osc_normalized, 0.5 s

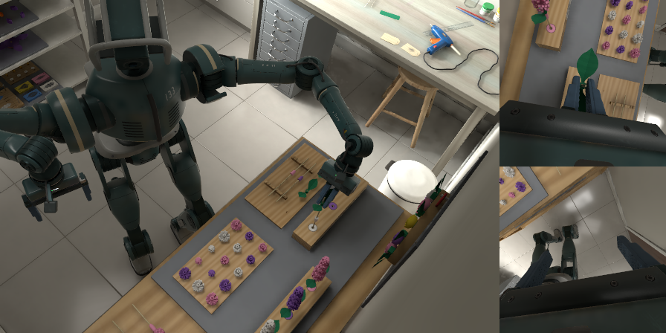R 313 -314 385, 0 0 -100, 0 -100 0, 110. L 550 348 223, 15 -48 -86, -95 -30 0, 12. Base. Camera 980 -279 1369, -46 35 -82, 51 85 8

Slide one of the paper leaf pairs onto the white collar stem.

[0.000, 0.000, 0.000, 0.000, 0.000, 0.000, -1.00, -0.006, 0.001, -0.451, 0.000, 0.000, 0.000, 0.82, 0.000, 0.000, 0.000]
